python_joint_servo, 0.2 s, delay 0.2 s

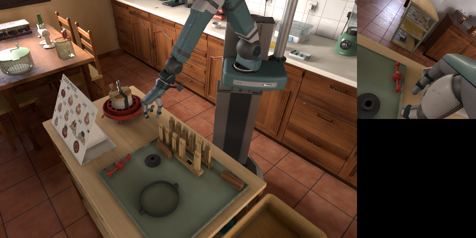R joints 49 27 118 -5 11, 432 -398 1048, 12 3 -99, 53 -85 4, 13, tips 15 27 125, 15 66 126, 6 43 74. Torso joints 748. Base. Camera 1242 -128 1715, -76 -15 -63, -17 98 -2
arm.servo_j([0.857, 0.466, 2.067, -0.082, 0.190])
arm.gripper.move(0.013)
arm.move_thumb(0.015, 0.027, 0.125)
arm.move_index(0.015, 0.066, 0.126)
arm.move_middle(0.006, 0.043, 0.074)
torso.move(0.748)
base.move(0.000, 0.000, 0.000)

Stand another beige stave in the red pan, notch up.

arm.servo_j([0.669, 0.492, 2.227, -0.263, 0.069])
arm.move_middle(0.006, 0.044, 0.073)
